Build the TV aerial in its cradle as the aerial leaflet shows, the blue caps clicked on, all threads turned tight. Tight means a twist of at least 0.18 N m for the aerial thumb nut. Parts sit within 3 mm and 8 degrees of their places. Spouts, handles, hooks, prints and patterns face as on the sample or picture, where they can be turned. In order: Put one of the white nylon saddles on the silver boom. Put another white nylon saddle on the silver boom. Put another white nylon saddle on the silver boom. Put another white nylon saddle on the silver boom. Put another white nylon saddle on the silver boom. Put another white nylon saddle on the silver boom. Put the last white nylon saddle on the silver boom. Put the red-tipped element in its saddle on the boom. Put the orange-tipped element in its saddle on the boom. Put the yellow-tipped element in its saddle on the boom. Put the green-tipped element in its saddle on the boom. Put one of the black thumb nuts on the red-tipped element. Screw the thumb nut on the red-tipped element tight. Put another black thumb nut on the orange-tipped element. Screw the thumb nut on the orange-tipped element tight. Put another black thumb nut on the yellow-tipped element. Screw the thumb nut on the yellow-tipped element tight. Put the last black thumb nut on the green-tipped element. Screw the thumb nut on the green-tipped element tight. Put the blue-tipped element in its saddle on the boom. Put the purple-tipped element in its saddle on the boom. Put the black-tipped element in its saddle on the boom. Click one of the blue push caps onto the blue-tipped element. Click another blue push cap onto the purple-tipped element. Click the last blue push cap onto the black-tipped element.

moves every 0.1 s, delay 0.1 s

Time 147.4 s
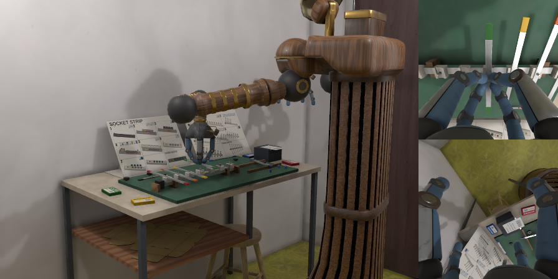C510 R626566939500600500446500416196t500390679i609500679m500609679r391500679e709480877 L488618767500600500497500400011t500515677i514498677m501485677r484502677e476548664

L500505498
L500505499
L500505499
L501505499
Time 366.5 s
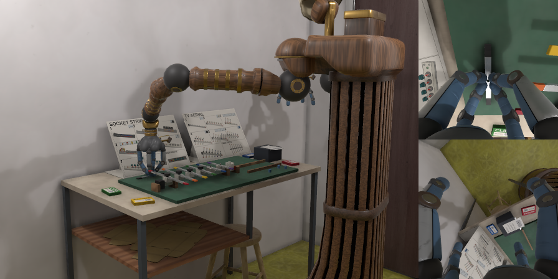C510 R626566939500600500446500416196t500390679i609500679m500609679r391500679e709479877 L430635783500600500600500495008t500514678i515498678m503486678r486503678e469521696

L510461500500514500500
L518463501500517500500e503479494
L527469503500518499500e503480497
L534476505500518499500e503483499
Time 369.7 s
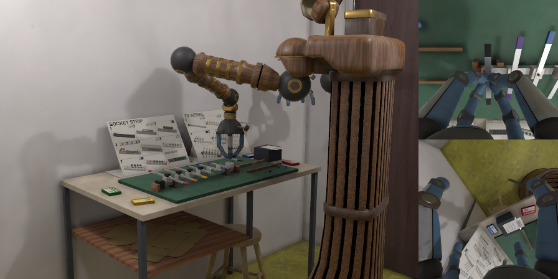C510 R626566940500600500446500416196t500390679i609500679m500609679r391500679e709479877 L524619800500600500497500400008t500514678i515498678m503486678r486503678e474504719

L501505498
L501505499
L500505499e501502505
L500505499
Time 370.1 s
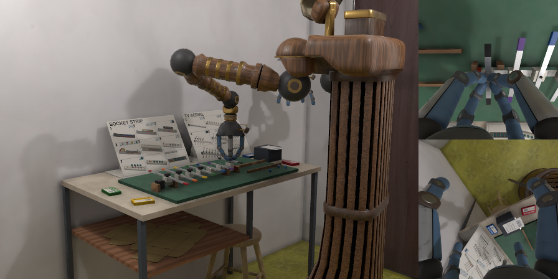C510 R626566939500600500446500416196t500390679i609500679m500609679r391500679e709479877 L524621800500600500496500400008t500514678i515498678m503486678r486503678e474506719

L500504498
L500504498
L500505498
L500505498t500496498i494502497m497506496r507497496
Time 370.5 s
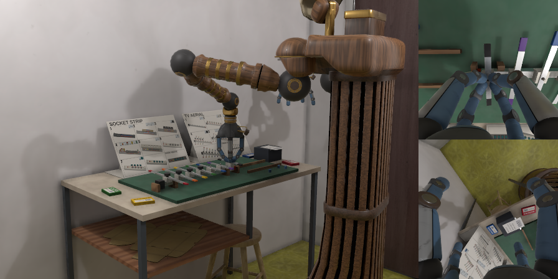C510 R626566939500600500446500416196t500390679i609500679m500609679r391500679e709479877 L524623800500600500496500400008t500514678i515498678m503487678r486503678e474507720

Lt500501499i500502498m497500498r500497498
Lt500508500i507502500m497492500r493497500
Lt500511501i510502501m497489501r489497501
Lm498489501r489498501
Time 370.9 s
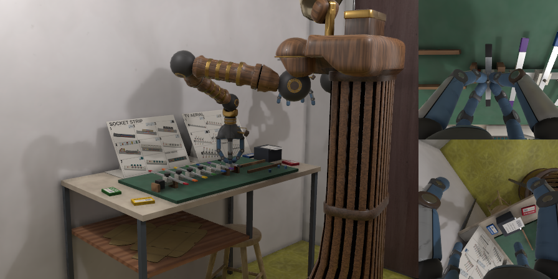C510 R626566939500600500446500416196t500390679i609500679m500609679r391500679e709479877 L524624800500600500496500400016t500518678i518499677m501483677r483501678e474508720

L501499499m500494501r494499501
Lm500498501
hold
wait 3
L500497499
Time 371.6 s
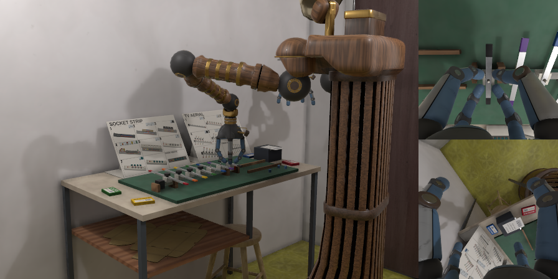C510 R626566939500600500446500416196t500390679i609500679m500609679r391500679e709479877 L524624800500600500496500400031t500525679i525500679m500475679r475500679e474508720

L500490499
L503482499t500497500i498500500m500503500r503500500
L513475500t500496498i496500498m500505498r505500498e505483505
L525473502t500487493i482500490m500519490r518500490
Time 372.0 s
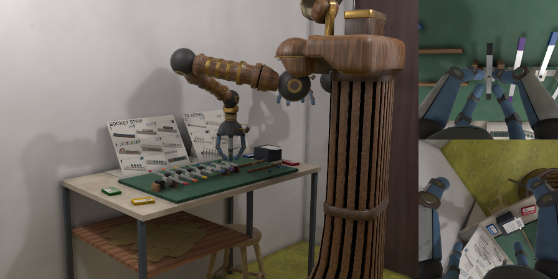C510 R626566939500600500446500416196t500390679i609500679m500609679r391500679e709479877 L525619800500600500496500400028t500523679i524500679m500476679r476500679e474506720

L538479505t500498500i497500500m500502500r502500500
L546488506t500494497i491500496m500510495r509500495
L549495506t500488493i483500489m500518488r518500489e514498539
L549498506500499500500t500502501i503500501m500498501r497500501
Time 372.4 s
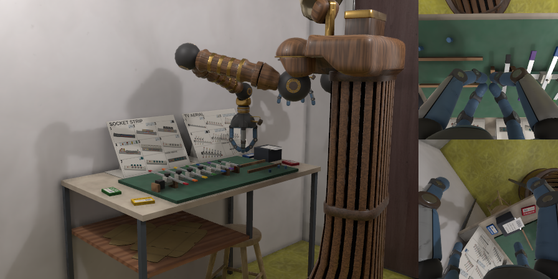C510 R627566939500600500446500416196t500390679i609500679m500609679r391500679e709479877 L542611803500600500496500400008t500515675i513500674m500487674r487500674e478500729

L549501506t500498500i495500498m500505498r505500498
L549505505t500508505i509500506m500490506r490500506
L543507504t500501501i500500501m500500501r500500501e520509539
L536508504t500506503i508499505m500492505r492499505
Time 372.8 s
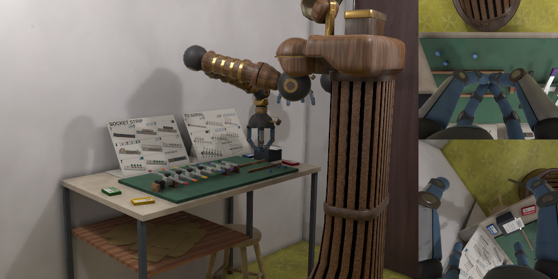C510 R626566939500600500446500416196t500390679i609500679m500609679r391500679e709479877 L561612806500600500497500400008t500515676i513501674m500488674r487501674e485502747

L526508503
L517506501m500495502
L508503499i502500501r498500501
hold
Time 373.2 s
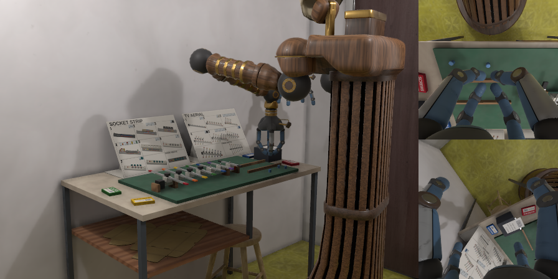C510 R626566940500600500446500416196t500390679i609500679m500609679r391500679e709479877 L574616808500600500497500400021t500521679i520500679m500480679r480500679e491505758

Lm500499500
hold
L501501499
L500509499
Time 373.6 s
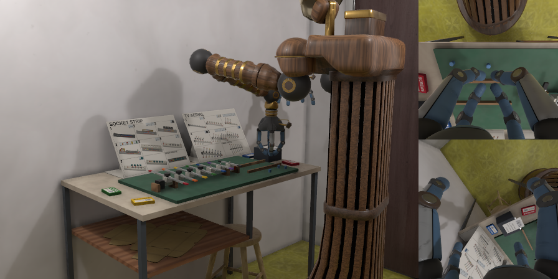C510 R626566939500600500446500416196t500390679i609500679m500609679r391500679e709479877 L574616808500600500497500400022t500521679i520500679m500479679r480500679e491506759

L500519499e502512506
L500528498e501518507
L500532499e503522509
L500529499e503520508
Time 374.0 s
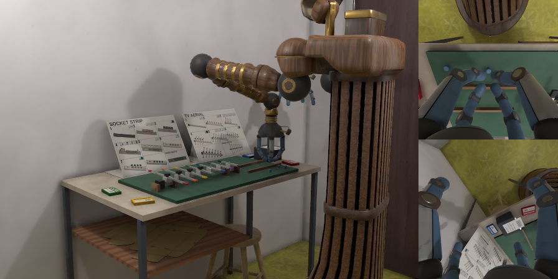C510 R626566939500600500446500416196t500390679i609500679m500609679r391500679e709479877 L574624808500600500497500400022t500521679i520500679m500479679r480500679e491511761

L500524498
L501517498
L500511499t500497500i497500500m500502500r503500500
L500506499t500495500i495500500m500505500r505500500
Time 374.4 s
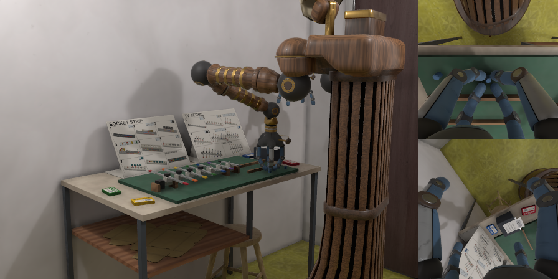C510 R626566939500600500446500416196t500390679i609500679m500609679r391500679e709479877 L574636808500600500497500400022t500521679i520500679m500479679r480500679e492518763

Lt500495500i494500500r505500500
Lt500495500i494500500m500505500r506500500
Lt500495500i494500500m500505500r506500500
Lt500499500i498500499m500501500r502500499
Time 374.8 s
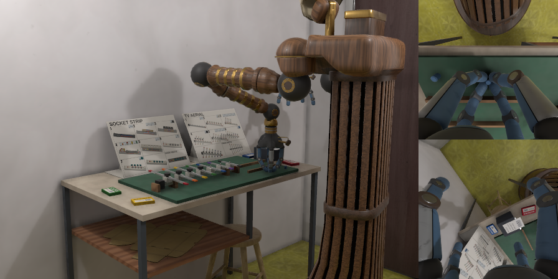C510 R626566939500600500446500416196t500390679i609500679m500609679r391500679e709479877 L574637808500600500497500400013t500516679i516500680m500483679r484500680e492520763

L500500499t500497498i493500496m500505497r506500496
L500499499t500494496i489501493m500510494r510500493
L500490499t500493495i488500493m500511493r512500493
L500480498m500510494r511500494e499484497
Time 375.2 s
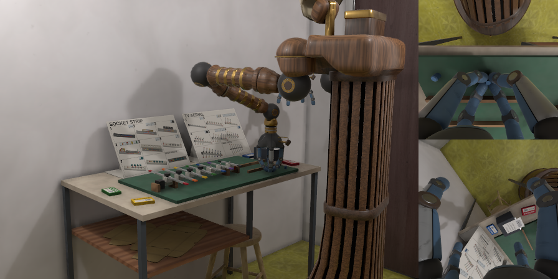C510 R626566939500600500446500416196t500390679i609500679m500609679r391500679e709479877 L574637808500600500497500400010t500514679i514500679m500485679r485500679e492520763

L496468497
L490460494t500494497
L478461490i489501494e487470472
L467467486
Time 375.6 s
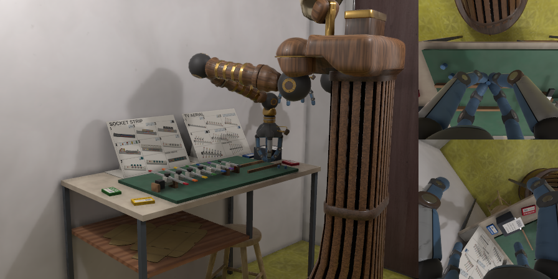C510 R627566939500600500446500416196t500390679i609500679m500609679r391500679e709479877 L570622807500600501497501400009t500514678i514500679m500485678r485500679e490510758

L460475483
L455484481e480485453
L453491480e482487452
L453496480e484492453
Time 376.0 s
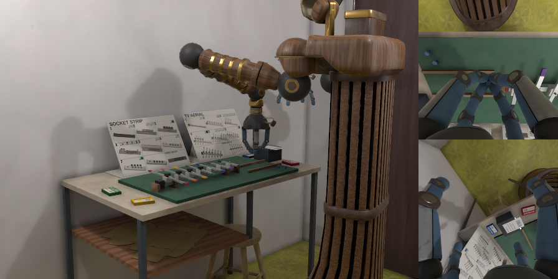C510 R626566939500600500446500416196t500390679i609500679m500609679r391500679e709479877 L552612800500600501497501400009t500514678i514500679m500486678r485500679e482500739

L453499480e487496455
L452500480m501508495e490496456
L452501480e492497457
L453501480e494499459
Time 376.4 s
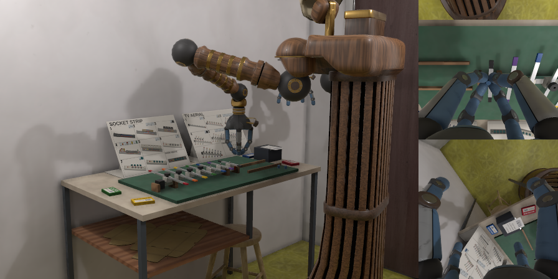C510 R626566939500600500446500416196t500390679i609500679m500609679r391500679e709479877 L531612791500600500497500400009t500514678i514500679m500486678r485500679e476497717

L453503481e495501461
L454505481e497502465
L459507482e498504471
L465508485e499505478
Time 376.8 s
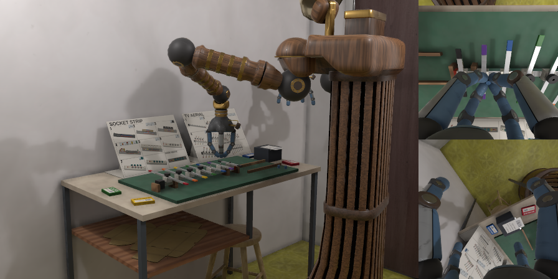C510 R626566939500600500446500416196t500390679i609500679m500609679r391500679e709479877 L513613783501600500497500400010t500514678i514500679m500485678r485500679e474497698

L475508489
L483506492
L492503496
L498501498
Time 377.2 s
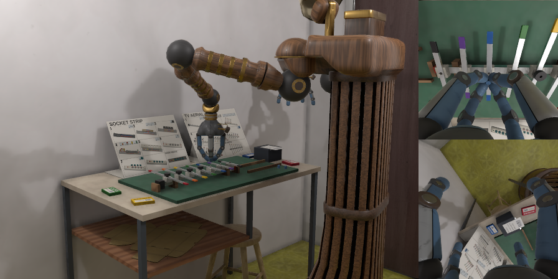C510 R626566939500600500446500416196t500390679i609500679m500609679r391500679e709479877 L500617778500600500497500400010t500514678i514500679m500485678r485500679e473499689

hold
hold
hold
L501502498
L501504498
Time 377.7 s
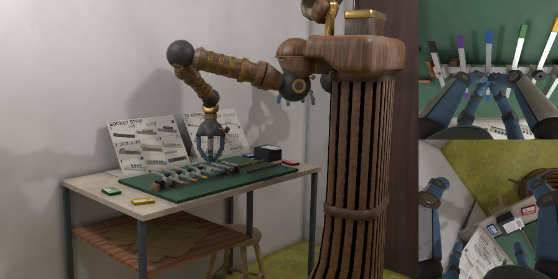C510 R626566939500600500446500416196t500390679i609500679m500609679r391500679e709479877 L500617778500600500497500400010t500514678i514500679m500485678r485500679e473499689

L501505499
L501505499m501508497r511499494
L501505499
L501505499
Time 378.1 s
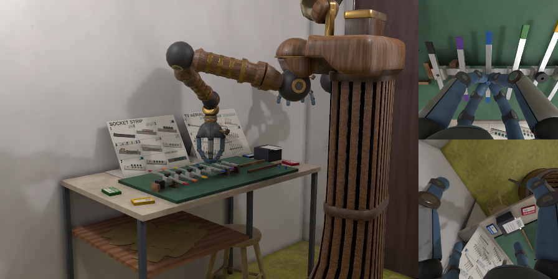C510 R626566939500600500446500416196t500390679i609500679m500609679r391500679e709479877 L500620778500600500497500400010t500514678i514500679m500485678r485500679e473501690

L501505498
L500505498
L500505499
L500505499
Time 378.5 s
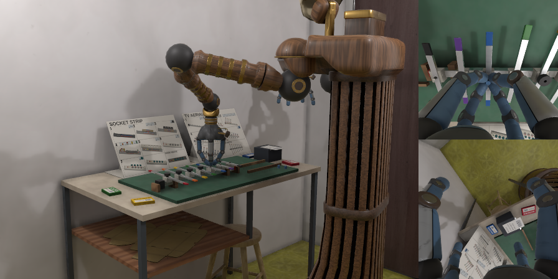C510 R626566939500600500446500416196t500390679i609500679m500609679r391500679e709479877 L500622778500600500497500400010t500514678i514500679m500485679r485500679e472502690

Le500500504
hold
hold
hold
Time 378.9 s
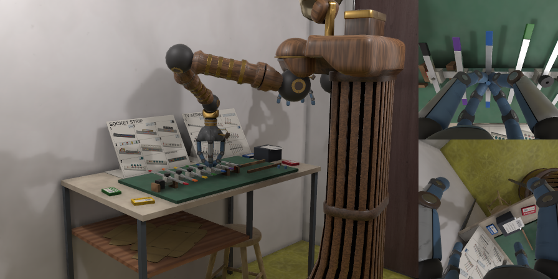C510 R626566939500600500446500416196t500390679i609500679m500609679r391500679e709479877 L500623778500600500497500400010t500514678i514500679m500485679r485500679e472503691

Lt500487492i479501487m500519488r521500487
L501502498t500477484i466501474m500532476r534500475
L501503498t500472480i459500466m500539469r541500467
L501503498
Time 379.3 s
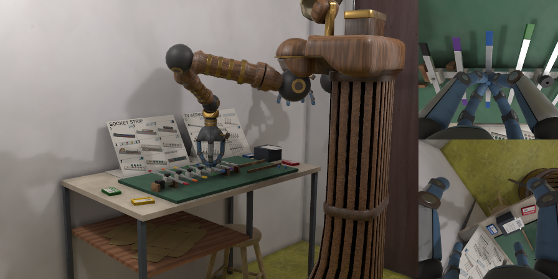C510 R626566939500600500446500416196t500390679i609500679m500609679r391500679e709479877 L500624778500600500497500400008t500513678i513500678m500486678r486500678e472503691

L500504499
L500506499
L501507498i460501468
hold
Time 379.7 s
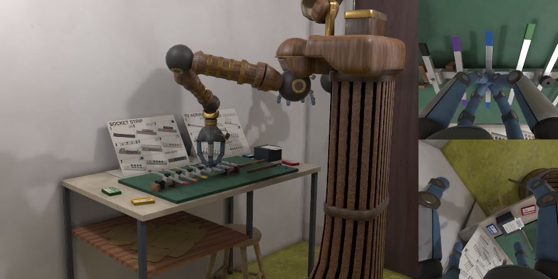C510 R627566939500600500446500416196t500390679i609500679m500609679r391500679e709479877 L500624778500600500497500400007t500513677i513500678m499486678r486500678e472503691

Li460500467m501539468
hold
hold
L500508498
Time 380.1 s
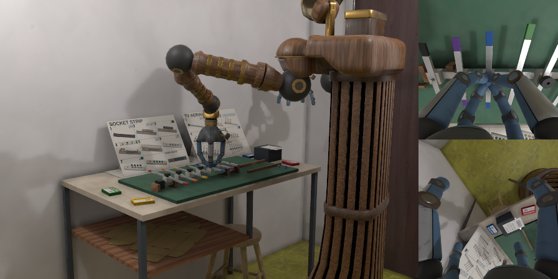C510 R626566939500600500446500416196t500390679i609500679m500609679r391500679e709480877 L500624778500600500497500400007t500513677i512499678m499487677r486500678e472503691

L500510498
L501511498
L501512498
hold
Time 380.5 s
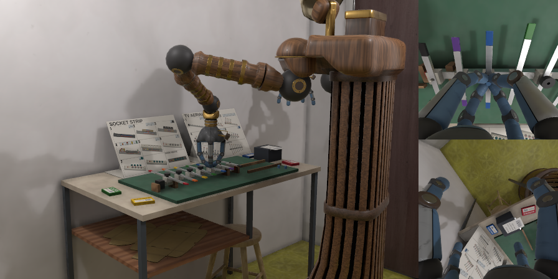C510 R627566939500600500446500416196t500390679i609500679m500609679r391500679e709479877 L500624778500600500497500400007t500513677i512499678m499487677r486500678e472504691

hold
L501505498t500486491i478500486m500521486r522500486
L501499498t500499500i499500500m500501500r501500500
L501498498t500501500i501500500m500499500r499500500
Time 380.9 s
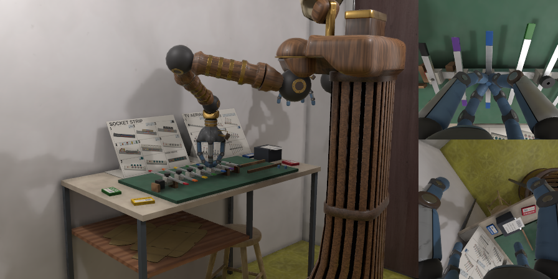C510 R626567939500600500446500416196t500390679i609500679m500609679r391500679e709480877 L500624778500600500497500400008t500513678i513499678m499486678r486500678e472504691

Lt500501499i501500499
L501499498t500502499i501500499m500499499r499500499
Lt500502499i502500499m500498499r498500499
Lt500507501i508500500m500493500r493500500
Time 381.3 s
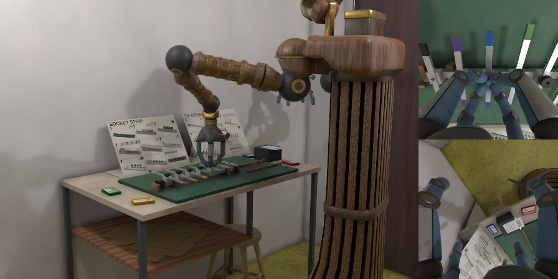C510 R626566939500600500446500416196t500390679i609500679m500609679r391500679e709479877 L500624778500600500497500400013t500516677i515499678m499483678r483500679e472504691

L500498499m501492500r492500500
L501490499t500505501m501495501r494500500e502492502
L504480500500499500500t500501501i502501501r499500501e504485503
L516475507500497500500t500494498i492501497m500508497r509500497e504484511
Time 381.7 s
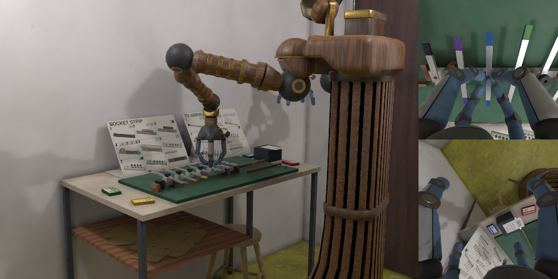C510 R626566939500600500446500416196t500390679i609500679m500609679r391500679e709479877 L501621778500600500497500400027t500523678i523499678m500476678r476500678e472502691

L531475514500496500500t500498500i499500500m500501500r501500500
L542481519500495500500t500496498i495500498m500505498r506500497
L547489521500494500500t500489495i485500492m500515492r515500492e503497541
L549495522500495500500t500500501i500500501m500501500r501500500e504499546
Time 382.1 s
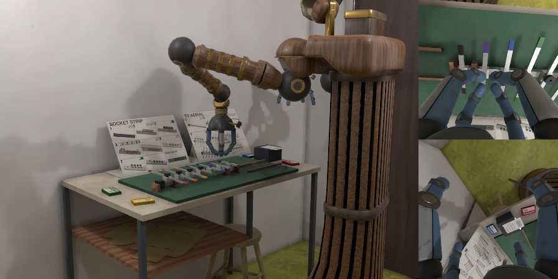C510 R627566939500600500446500416196t500390679i609500679m500609679r391500679e709479877 L515611786500600500504500400017t500518677i518500677m500481677r482500677e474496699

L549497523500495500500t500496498i494500497m500506497r506500497e506502549
L549499522500495499500t500507503i509500505m500492505r491500505e509505550
L549499522500495499500r493500504e511506550
L550499522501494500500t500506503e514507551
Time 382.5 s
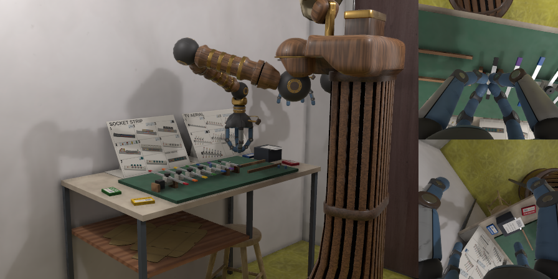C510 R626566940500600500446500416196t500390679i609500679m500609679r391500679e709479877 L537610797500600500512500401014t500517677i516500676m500484676r484500676e477496720

L550500522501494500500e517509552
L549500522500495499500e520508550
L548500522500495499500e523507549
L549500522501495499500e525509547
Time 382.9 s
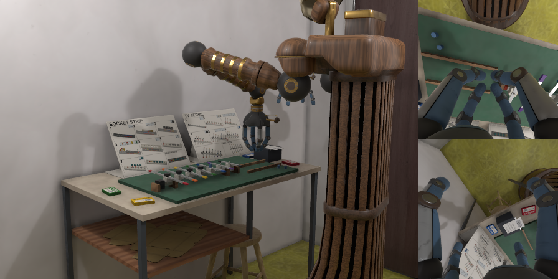C510 R626566939500600500446500416196t500390679i609500679m500609679r391500679e709479877 L558611808499600499521499402022t500521679i521500679m500480679r480500679e484498743

L549501522501495500500e527510546
L549503522501494500500e530512545
L548504522501494499500e534511543
L544506520501495499500e533511538
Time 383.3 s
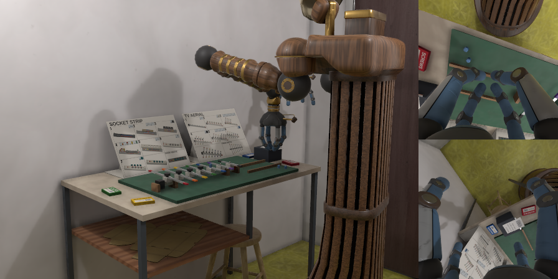C510 R626566939500600500446500416196t500390679i609500679m500609679r391500679e709479877 L577611817499600500528500404022t500521679i521500679m500480679r480500679e497502765

L538508516501496500500e529513532
L528508511501497500500e522512523
L518507507e513510514
L509504503e506506507
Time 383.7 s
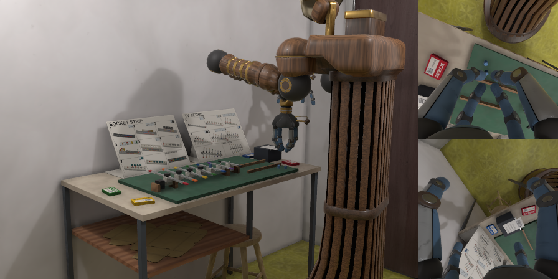C510 R627566940500600500446500416196t500390679i609500679m500609679r391500679e709479877 L595615826499600500535500406022t500521679i521500679m500480679r480500679e509506779

Le501503502
hold
hold
L500509499
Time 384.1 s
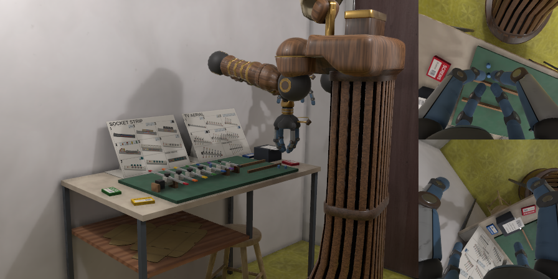C510 R626566939500600500446500416196t500390679i609500679m500609679r391500679e709479877 L596616826500600500535500406022t500521679i521500679m500480679r480500679e511508781

L500520498500499500500e501513504
L500529498e503518506
L500532498e503520506
L500529498e504520506
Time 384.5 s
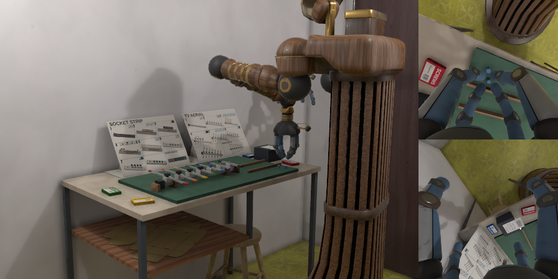C510 R626566939500600500446500416196t500390679i609500679m500609679r391500679e709479877 L596626826500600500536500407022t500521679i521500679m500480679r480500679e511512782

L500524498e502517504
L500517499e502512503
L501512498t500497500i497500500m500503500r502500500e503509503
L500506499t500495500i495500500m500505500r504500500
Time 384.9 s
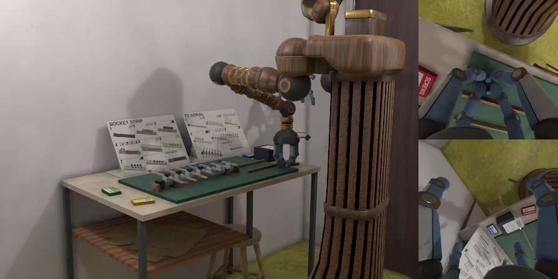C510 R626566939500600500446500416196t500390679i609500679m500609679r391500679e709479877 L596636826500600500536500407022t500521679i521500679m500480679r480500679e512519784

Lt500495500i495500500m500505500r505500500
Lt500495500i494500500m500505500r505500500
Lt500495500i494500500m500505500r505500500
Lt500499500i499500500m500501500r505500500
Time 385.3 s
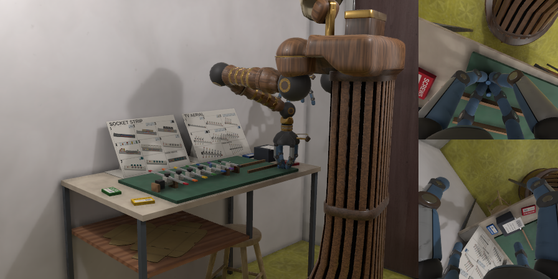C510 R626566939500600500446500416196t500390679i609500679m500609679r391500679e709479877 L596637826500600500536500407012t500515680i516500680m500484680r484500679e513520784

Lt500497498i495500497m500505497r504500498
L500499498t500494496i491500494m500510494r508500494
L501491499t500493496i489500494r509500494
L500479499500501500500t500494497i492500496m500508496r507500496
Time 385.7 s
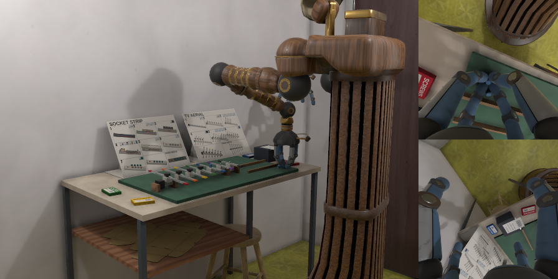C510 R626566939500600500446500416196t500390679i609500679m500609679r391500679e709479877 L596636826500600500536500407010t500514679i514500679m500485679r485500679e512520784

L495467496500503500500t500495497e493479492
L489459493500504500500e488471486
L478460489500505500500i492500495e480473478
L468467485500506500500t500494497i491500495m501509495r508500496e474477471
